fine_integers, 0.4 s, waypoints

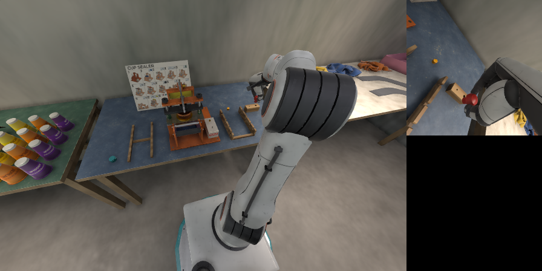R 613 -363 174, 2 -35 -94, 100 -3 4, 13, tips 21 43 176, 22 92 178, 9 63 90, -14 60 80, -31 59 73. Base. Head -15 50. Camera 15 135 658, 62 -17 -77, -26 -97 0
61349,-36295,17427,20493,19794,-3333,1278,2144,4348,17618,2199,9175,17768,904,6336,8962,-1404,6020,7987,-3086,5914,7267,0,0,0,-2611,8739

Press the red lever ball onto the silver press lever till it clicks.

58884,-22684,24023,20575,19915,-3363,0,2419,6891,16766,2560,6685,16918,898,6281,8997,-1424,6056,7944,-3025,5891,7323,-7,-12,-1,-2594,8730
